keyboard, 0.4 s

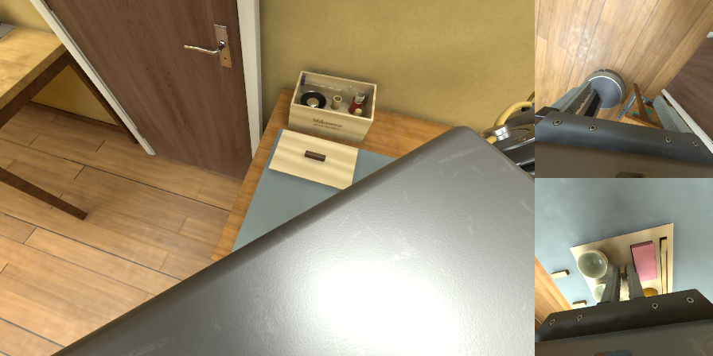R 327 704 157, 0 100 0, 32 0 95, 14. L -502 422 64, 0 100 0, 5 0 100, 110. Base. Head -30 62. Camera 740, 0 88 47, 100 0 0

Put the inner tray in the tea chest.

R> x14
